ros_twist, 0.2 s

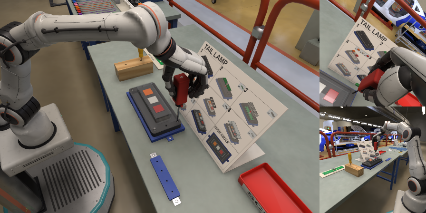R 570 -416 1064, -1 1 -100, 99 -16 -1, 36, tips 22 36 176, 30 93 178, 6 94 178, -18 86 173, -39 89 155. Base. Camera 206 -824 1533, 39 58 -72, 83 -56 0

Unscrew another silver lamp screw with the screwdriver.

twist: {linear: {x: -0.002, y: -0.002, z: -0.038}, angular: {x: 0.00, y: 0.00, z: 0.00}}
gripper: {position: 0.020}
thumb: {thumb_x: 0.000, thumb_y: 0.000, thumb_z: 0.000}
index: {index_x: 0.000, index_y: 0.000, index_z: 0.000}
middle: {middle_x: 0.000, middle_y: 0.000, middle_z: 0.000}
ring: {ring_x: 0.000, ring_y: 0.000, ring_z: 0.000}
little: {little_x: 0.000, little_y: 0.000, little_z: 0.000}
cmd_vel: {linear: {x: 0.000, y: 0.000}, angular: {z: 0.00}}
